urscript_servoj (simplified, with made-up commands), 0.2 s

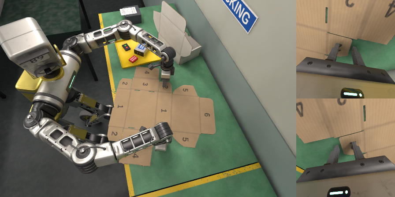R joints 105 29 -107 63 111 -84 30, 568 -198 20, 0 9 -100, -1 100 9, 40. L joints 101 27 -99 65 -76 87 -142, 561 166 20, 0 -9 -100, -2 100 -9, 40. Torso joints 221. Base. Camera 537 -459 881, -6 50 -86, 99 12 1
right: servoj([1.8272, 0.5075, -1.8740, 1.0920, 1.9319, -1.4723, 0.5234])
right: rq_move(162)
left: servoj([1.7599, 0.4796, -1.7296, 1.1390, -1.3222, 1.5228, -2.4796])
left: rq_move(162)
set_torso([0.221])
set_base([0.000, 0.000, 0.0000])

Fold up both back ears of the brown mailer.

right: servoj([1.8143, 0.5028, -1.8728, 1.1013, 1.9244, -1.4576, 0.5365])
left: servoj([1.7496, 0.4703, -1.7317, 1.1416, -1.3268, 1.5112, -2.4695])
